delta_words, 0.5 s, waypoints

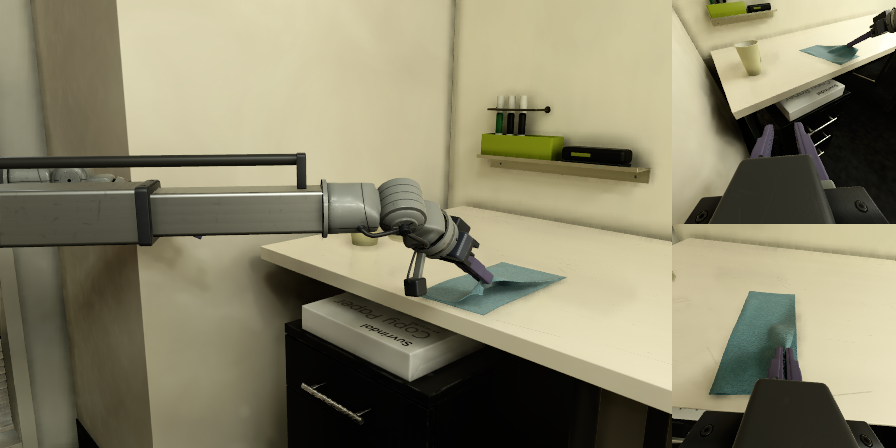R 231 280 872, 62 57 54, 66 0 -75, 2. L -269 252 1077, 87 46 19, 21 0 -98, 30. Camera 1068, 0 22 98, 100 0 0

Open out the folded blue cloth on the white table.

R left 41 up 51 away 41 tipaway 9 ccw 2 tipright 11 open 3 L right 0
